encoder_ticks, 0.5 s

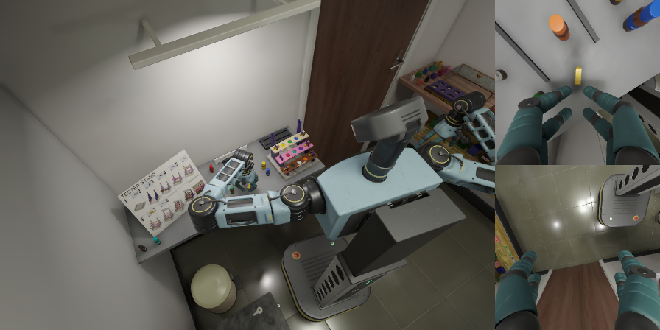R joints 107 133 -83 139 -83 112 97, 193 -452 215, 0 0 -100, 2 100 0, 112, tips 19 -66 131, 19 66 131, -19 66 131, -19 -66 131. L joints 84 83 -102 126 -102 75 -74, 364 322 53, 2 0 -100, -47 -88 0, 16, tips 18 16 131, 19 -16 131, -19 -16 131, -19 16 131. Torso joints 661. Base. Camera -241 421 1061, 58 -11 -81, -29 -95 -8
3270,3565,1103,3628,1108,3319,3154,112,19,-66,131,19,66,131,-19,66,131,-19,-66,131,3005,2998,885,3477,890,2900,1202,16,18,16,131,19,-16,131,-19,-16,131,-19,16,131,661,0,0,2048

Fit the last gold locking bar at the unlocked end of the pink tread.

3270,3564,1103,3628,1108,3319,3154,112,19,-66,131,19,66,131,-19,66,131,-19,-66,131,2991,2983,877,3461,881,2892,1186,16,18,16,131,19,-16,131,-19,-16,131,-19,16,131,661,0,0,2048
